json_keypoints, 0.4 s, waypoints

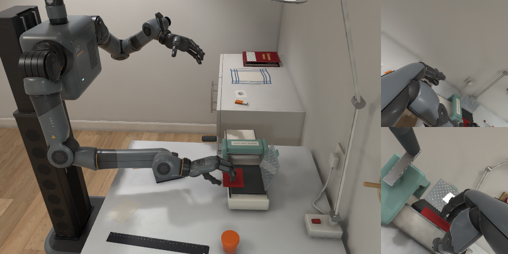R 654 -250 814, 66 8 -75, 74 8 66, 42, tips 17 17 123, 26 75 125, 6 76 125, -15 75 121. L 494 123 1123, 34 -88 -34, -89 -41 18, 96, tips 17 13 122, 29 -106 124, 6 -107 125, -18 -107 121. Camera 642 -1145 1574, -10 84 -53, 99 10 -2
{"right": {"points": [574.9, -259.5, 904.1, 630.8, -253.0, 793.6, 677.0, -248.0, 834.7], "thumb": [16.9, 16.9, 123.5], "index": [26.0, 74.6, 124.7], "middle": [5.6, 76.3, 124.9], "ring": [-15.1, 75.1, 121.2]}, "left": {"points": [454.0, 228.4, 1163.6, 442.5, 99.2, 1132.8, 546.2, 146.9, 1112.4], "thumb": [16.8, 12.6, 122.0], "index": [29.1, -105.9, 123.5], "middle": [5.6, -106.9, 124.6], "ring": [-18.0, -107.0, 121.0]}}

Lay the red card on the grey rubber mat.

{"right": {"points": [572.0, -260.3, 896.1, 643.7, -251.5, 797.4, 676.1, -248.1, 832.9], "thumb": [16.9, 23.1, 123.5], "index": [25.8, 66.6, 124.8], "middle": [5.6, 66.4, 124.9], "ring": [-14.8, 67.1, 121.1]}, "left": {"points": [454.1, 228.2, 1163.5, 442.6, 99.1, 1132.6, 546.4, 146.8, 1112.3]}}
